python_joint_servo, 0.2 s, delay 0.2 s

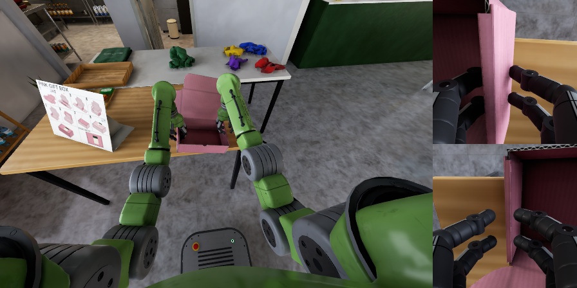R joints -9 18 75 17 50 -138 -31, 601 -127 906, 3 -4 -100, -3 100 -4, 20, tips 18 -18 146, 18 18 147, -18 18 146, -18 -18 147. L joints -9 17 58 43 68 -159 -11, 591 127 900, 3 3 -100, -4 100 2, 7, tips 19 11 145, 18 -12 144, -18 -13 145, -18 11 145. Torso joints 622. Base. Camera 108 -10 1460, 59 -7 -81, -12 -99 0
right.servo_j([-0.157, 0.311, 1.306, 0.291, 0.876, -2.414, -0.538])
right.gripper.move(0.020)
right.move_thumb(0.018, -0.018, 0.146)
right.move_index(0.018, 0.018, 0.147)
right.move_middle(-0.018, 0.018, 0.146)
right.move_ring(-0.018, -0.018, 0.147)
left.servo_j([-0.152, 0.297, 1.014, 0.754, 1.181, -2.774, -0.185])
left.gripper.move(0.007)
left.move_thumb(0.019, 0.011, 0.145)
left.move_index(0.018, -0.012, 0.144)
left.move_middle(-0.018, -0.013, 0.145)
left.move_ring(-0.018, 0.011, 0.145)
torso.move(0.622)
base.move(0.000, 0.000, 0.000)

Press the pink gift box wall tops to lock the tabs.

right.servo_j([-0.140, 0.294, 1.274, 0.321, 0.842, -2.384, -0.580])
right.move_index(0.018, 0.018, 0.146)
left.servo_j([-0.149, 0.326, 0.974, 0.746, 1.148, -2.773, -0.202])
left.gripper.move(0.004)
left.move_thumb(0.019, 0.010, 0.144)
left.move_index(0.018, -0.011, 0.143)
left.move_middle(-0.018, -0.009, 0.142)
left.move_ring(-0.018, 0.011, 0.144)
